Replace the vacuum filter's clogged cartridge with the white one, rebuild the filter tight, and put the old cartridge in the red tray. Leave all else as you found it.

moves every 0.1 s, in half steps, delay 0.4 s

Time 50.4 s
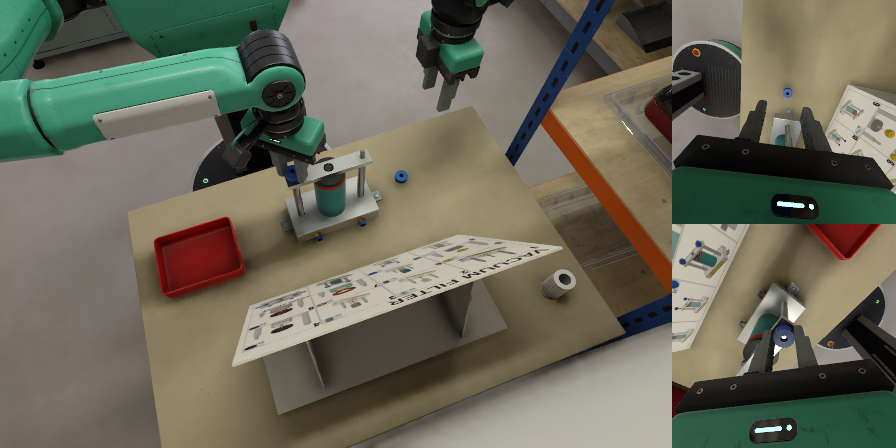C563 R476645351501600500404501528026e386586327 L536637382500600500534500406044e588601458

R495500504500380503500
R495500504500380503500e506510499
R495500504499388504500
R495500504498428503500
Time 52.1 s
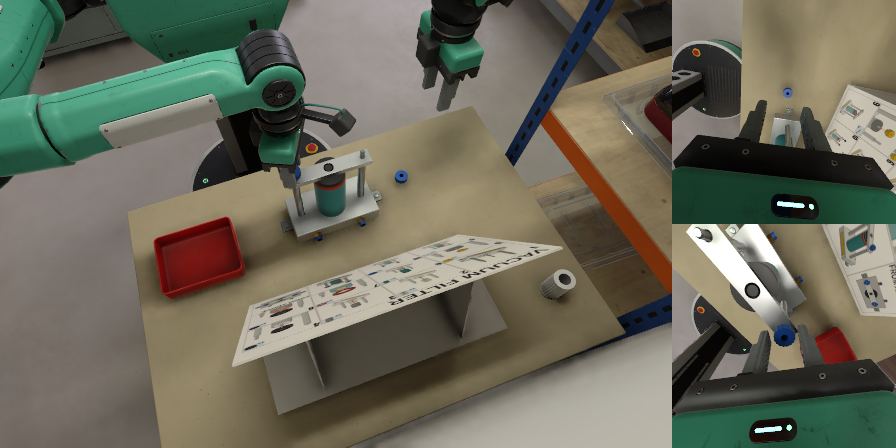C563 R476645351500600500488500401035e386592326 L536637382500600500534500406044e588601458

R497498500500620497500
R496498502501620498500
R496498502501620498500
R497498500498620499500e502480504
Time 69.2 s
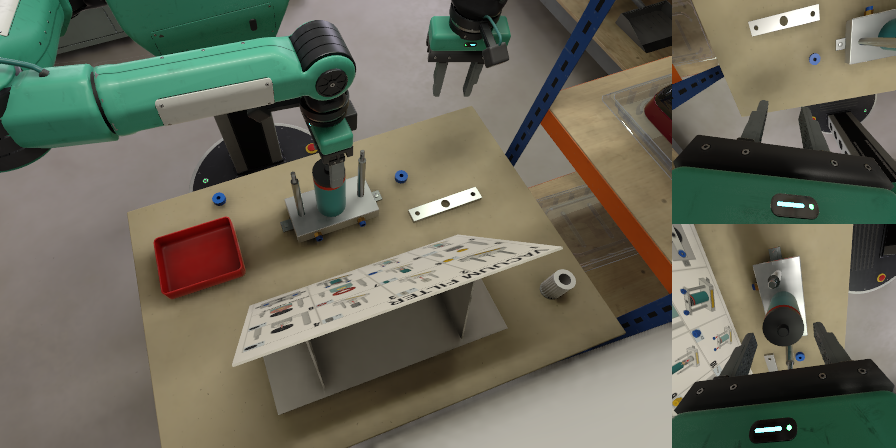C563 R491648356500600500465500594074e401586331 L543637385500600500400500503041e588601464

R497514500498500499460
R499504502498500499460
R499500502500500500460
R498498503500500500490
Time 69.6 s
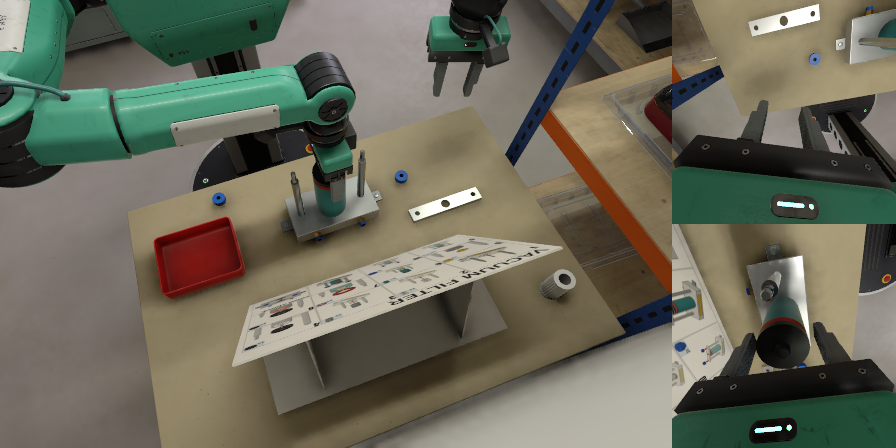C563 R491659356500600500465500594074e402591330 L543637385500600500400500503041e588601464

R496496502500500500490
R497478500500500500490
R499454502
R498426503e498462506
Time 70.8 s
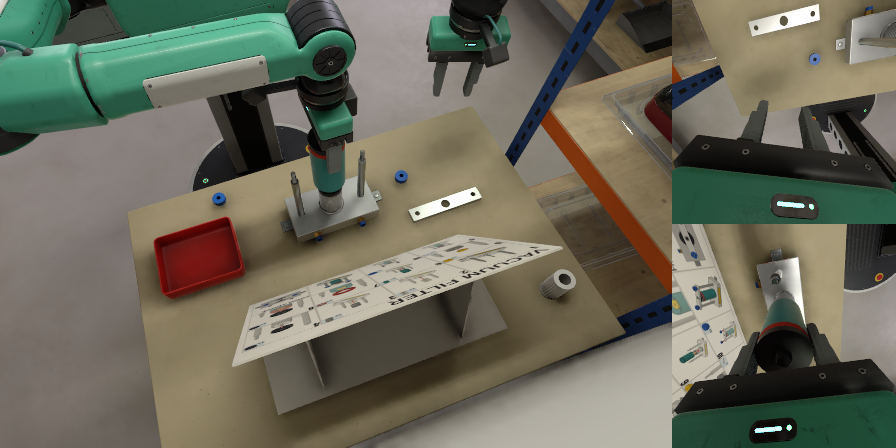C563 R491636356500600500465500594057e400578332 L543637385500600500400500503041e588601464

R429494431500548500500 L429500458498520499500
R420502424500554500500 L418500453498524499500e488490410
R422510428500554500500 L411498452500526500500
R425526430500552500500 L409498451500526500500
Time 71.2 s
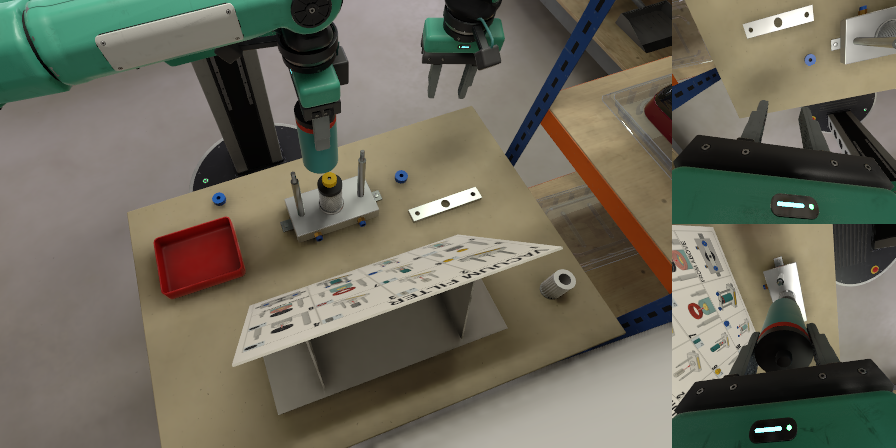C563 R487620353500600500475500597057e395571333 L539637383500600500400500506041e588601460

R429540431500550500500 L412502451500526500500
R429548431500550500500e430522492 L410502450500526500500
R428548433498550499500 L410500450500526500500e453492399
R430548434498548499500 L412504454500524500500e452494408
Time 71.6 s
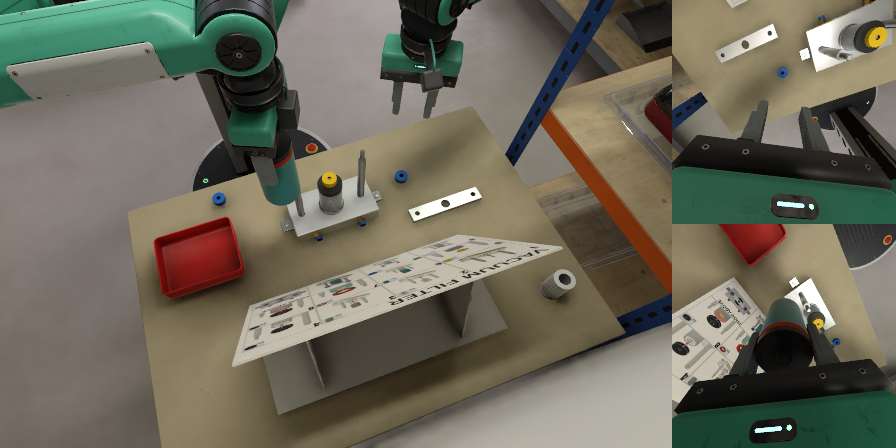C563 R471621337500600500512500599057e378571330 L523638374500600500403500523041e585599441

R428548436499548502500 L421510458498522499500e453502419
R430550434499550502500 L443518469497516500500e464510445
R433548436500548500500 L466524482499510502500
R444542448500540500500 L485526494
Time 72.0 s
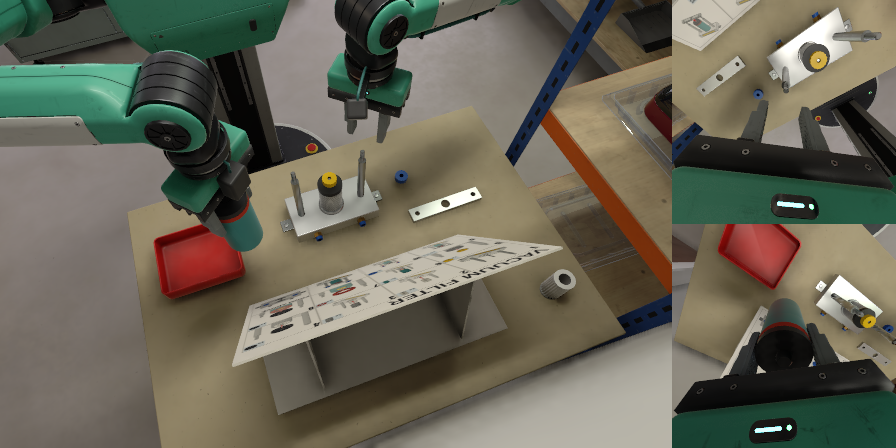C563 R456631322500600500548500587057e362576329 L504638363500600500409500542041e576598419

R457532457497530500500e472510501 L492520497
R471530475499518502500 L497514500
R484522488500510500500
R494510495 L500500503500502500500
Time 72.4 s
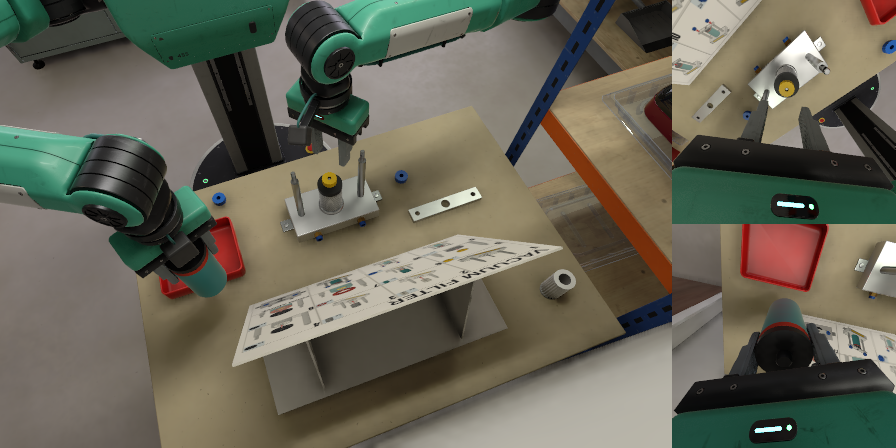C563 R441643308500600501577500564057e350583329 L491643356500600500415500552041e568600407

hold
hold
hold
hold
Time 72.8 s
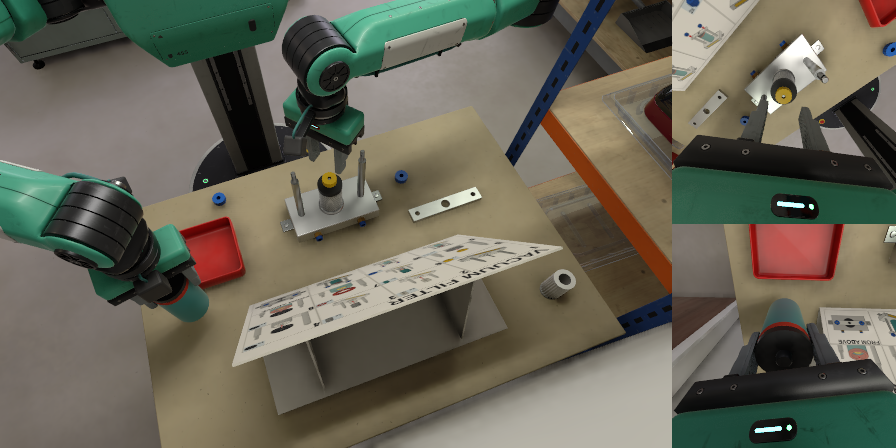C563 R434649301500600500586500551057e345585329 L490646355500600500415500553041e567601406

L500498503
R500496503 L502498504
R502496504
hold
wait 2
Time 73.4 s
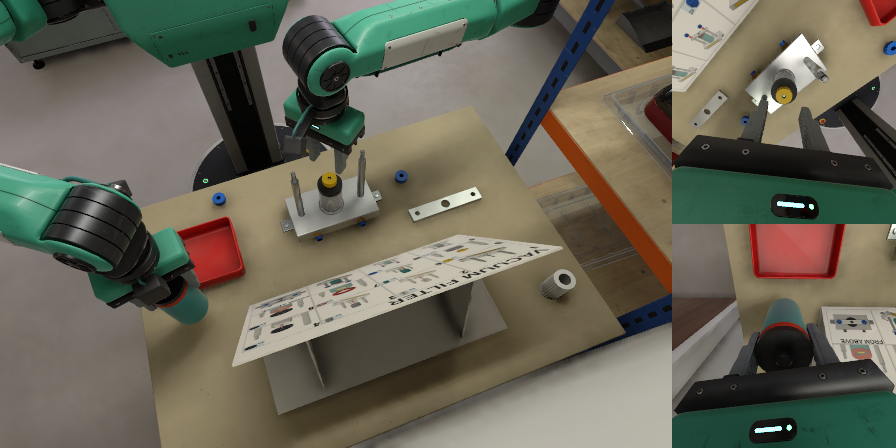C563 R434650301500600500586500551057e345585329 L490646355500600500416500554041e567601406

R499512502
R499526502 L500500503
R499540502 L499514502500506500500
R500546500 L499530502500512500500
R499550502 L499544502500516500500
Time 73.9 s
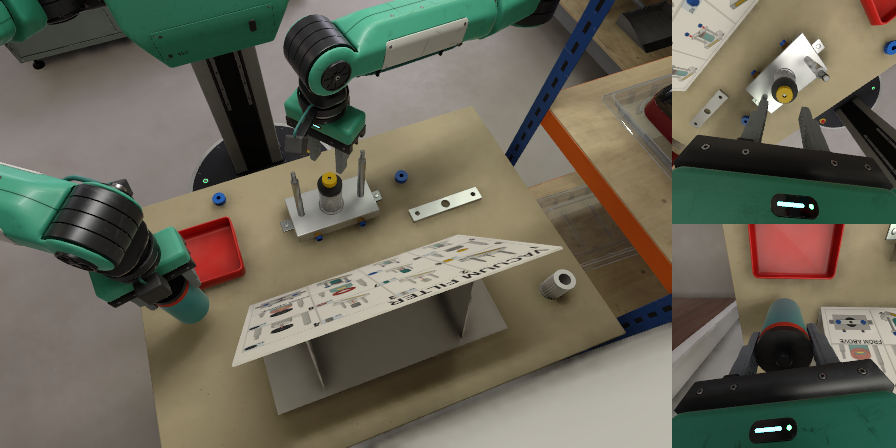C563 R434650301500600500586500551057e345585329 L490646355500600500416500554041e568601406

R499546502 L499548502500518500500
R499538502 L499544502498518499500
R500528503 L499534502498516499500
R500518503 L500524503500510500500
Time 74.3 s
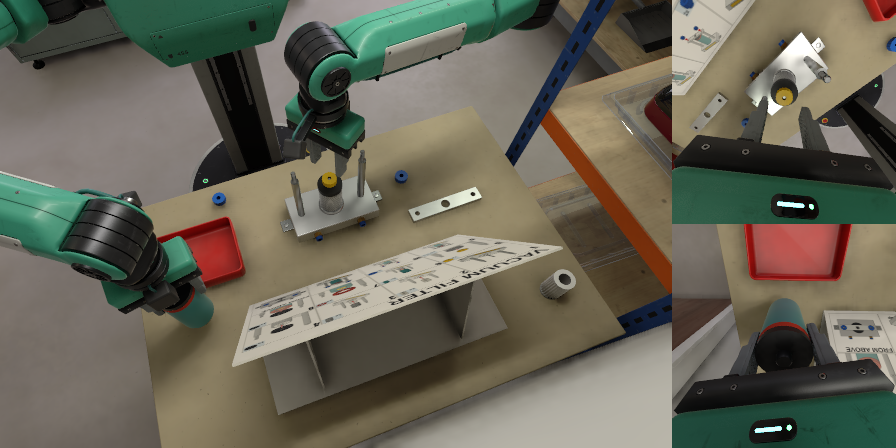C563 R434658301500600500586500551057e345589328 L490649355500600500418500557041e568603406

R499512502500500500517 L502514501500506500460
hold
hold
hold
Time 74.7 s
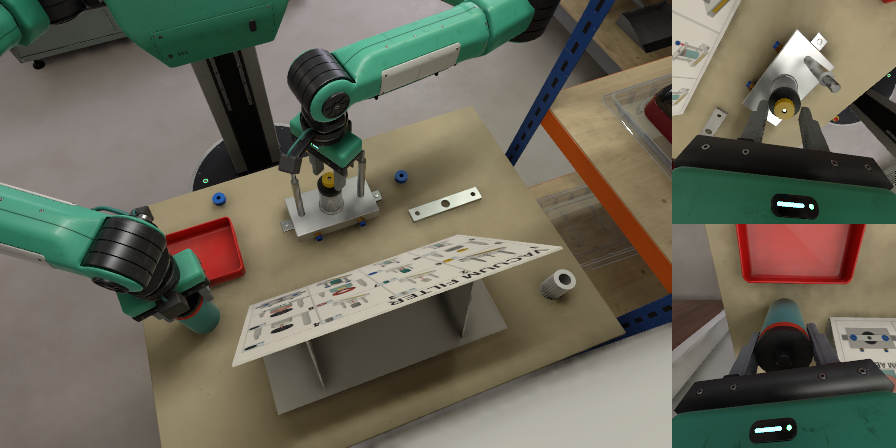C563 R434667301500600500586500551057e346593328 L490658355500600500426500567041e568608406

hold
R500498503
R500494503 L500498500500496500500
R500478503 L500498500499476502500
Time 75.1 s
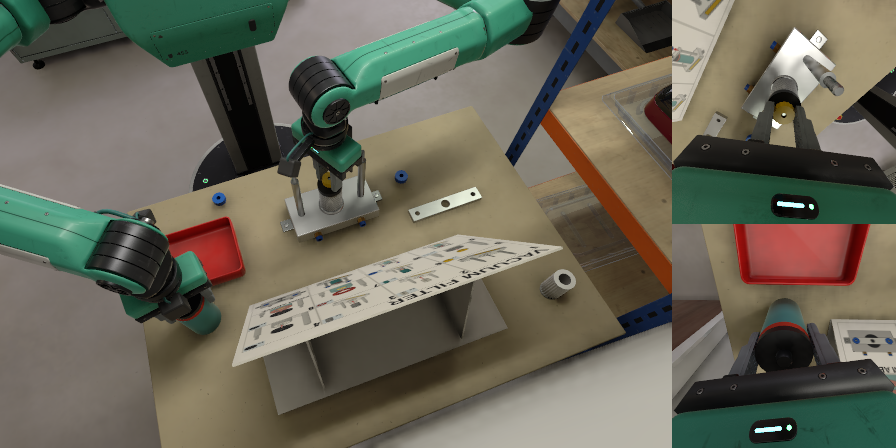C563 R434669301500600500586500551068e346594328 L490660356500600500428500569026e568609406

R500456503 L500498500499450502500
R499430502e499468504 L500498500499420502500
R498416506500496500486e497458508 L500498500499398502500
R494424518500482500500 L500498500499388502500
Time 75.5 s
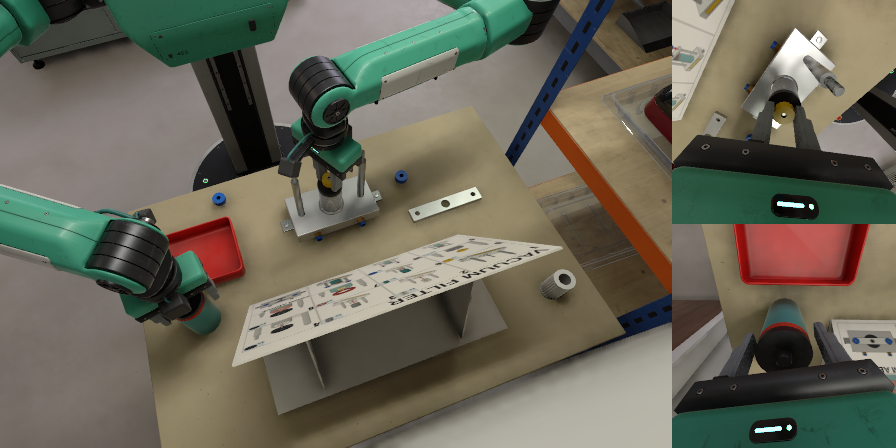C563 R434668301500600500586500551074e346594328 L490660356500600500426500567026e568609406

R489442534500466500500 L500498500499384502500
R482456557500444500500 L500498500499384502500
R478466576500426500500 L500498500497386500500
R473470585500418500500 L500498500497384500500e500498500
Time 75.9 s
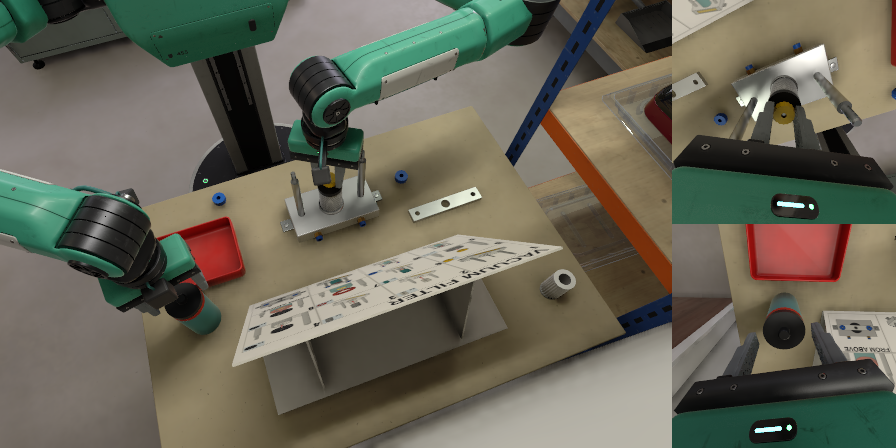C563 R434653302500600500585500553060e345588329 L490660356500600500401500512026e568609406

R473472585502414501500 L500498500497384500500
R473472585500414503500 L500498500497386500500
R475472586502414501500e473492512 L500498500497386500500
R478476576502426501500 L500498500497388500500
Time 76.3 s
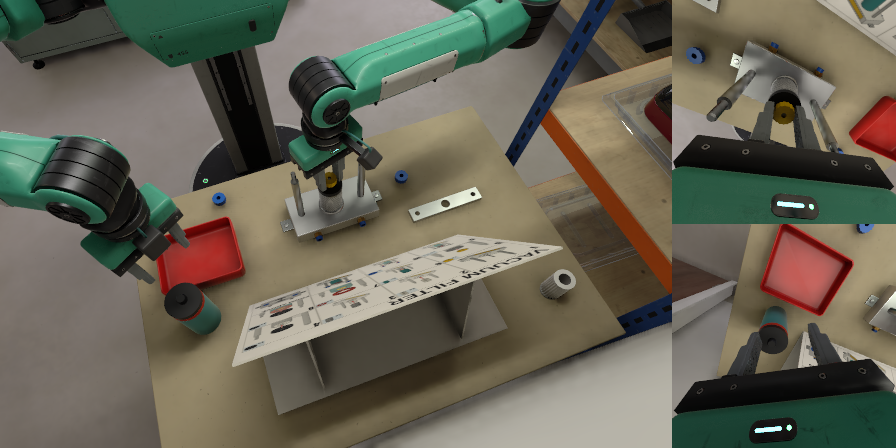C563 R430645315501600499553500585060e339584331 L490660356500600500425500434026e568610406

R480480563502440501500 L500498500497386500500
R486484545502458501500 L500498500497386500500
R490488533502474501500 L500498500497386500500e500498500
R495494519500488500500 L500498500497386500500
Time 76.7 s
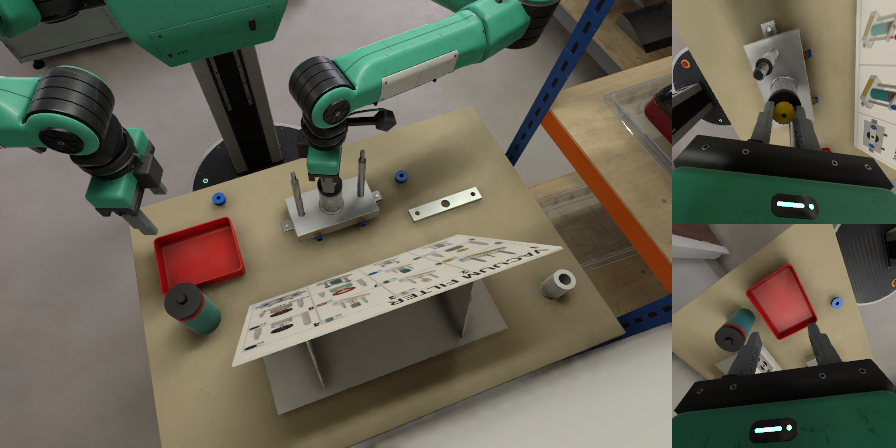C563 R425639332500600499493501600060e332582335 L490660356500600501500501400026e567611406

L500498500497388500500
L500498500498388499500
L500498500498386499500
L500498500498388499500
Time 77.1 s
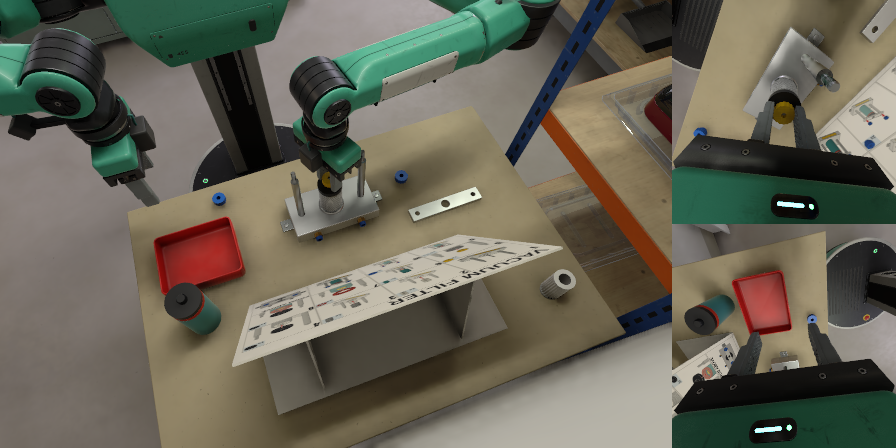C563 R422636341500600500465500594060e329582336 L490660356500600501575501434026e568611406

L500498500498386499500
L500498500498384499500
L500498500498386499500
L500498500498388499500e500500500
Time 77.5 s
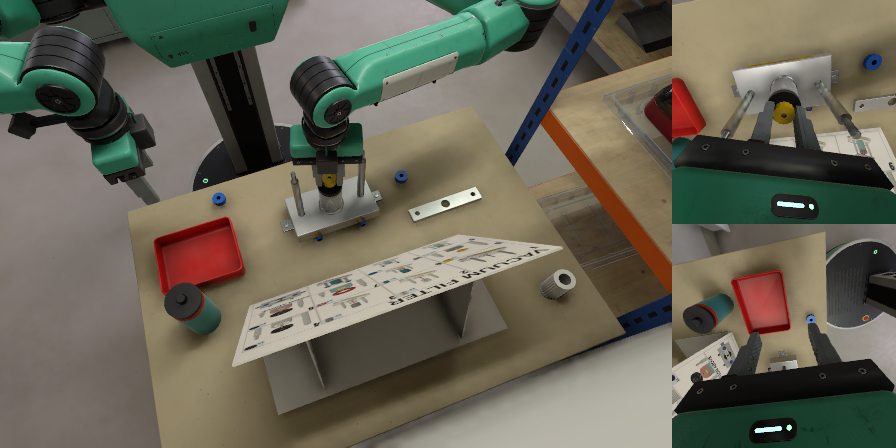C563 R422636341500600499465501594060e329582336 L490660356499600501599501511026e568612406

L500498500498388499500
L502498501498386499500
L502498501500394500500
L502498501500432500500
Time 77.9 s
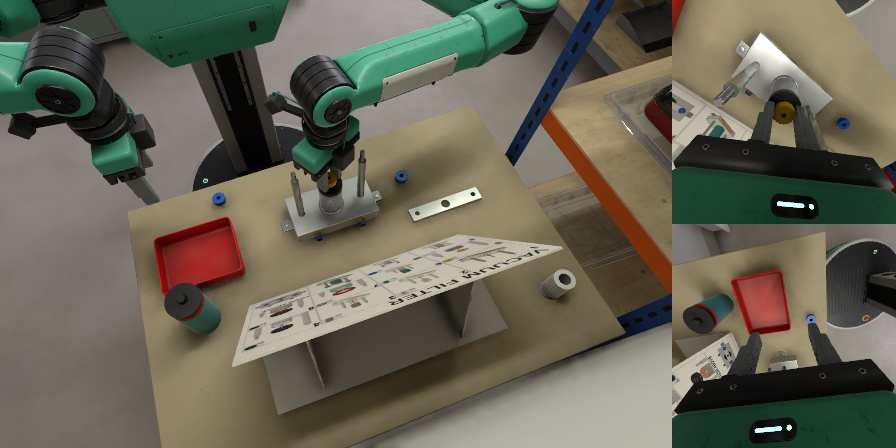C563 R422636341500600499465501594060e329582336 L490660356499600500557500582026e568614406

hold
hold
hold
L500498500500500500510
